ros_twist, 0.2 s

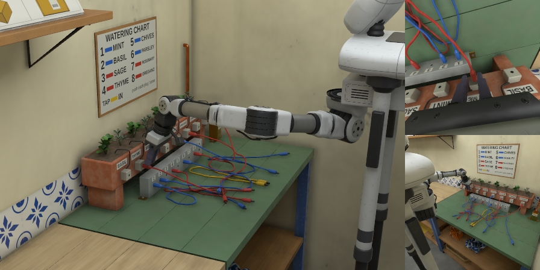R 859 208 148, 36 2 -93, -2 100 1, 21. Base. Camera -127 1947 928, 39 -86 -33, -91 -41 1

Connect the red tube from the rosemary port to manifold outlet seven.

twist: {linear: {x: -0.196, y: -0.057, z: 0.032}, angular: {x: -0.02, y: 0.04, z: 0.96}}
gripper: {position: 0.024}
cmd_vel: {linear: {x: 0.000, y: 0.000}, angular: {z: 0.00}}
